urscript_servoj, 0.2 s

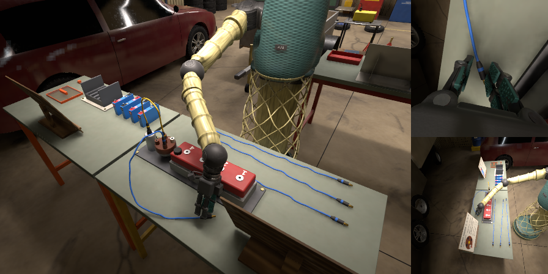R joints 72 18 93 56 61 66 143, 1017 -94 45, 34 -6 -94, -93 15 -34, 36. Torso joints 826. Camera 1478 140 815, -71 -33 -63, -40 92 -4
servoj([1.2580, 0.3092, 1.6171, 0.9709, 1.0597, 1.1478, 2.4992])
rq_move(173)
set_torso([0.826])

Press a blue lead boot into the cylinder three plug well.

servoj([1.2562, 0.3321, 1.6207, 0.9863, 1.1036, 1.1059, 2.3312])
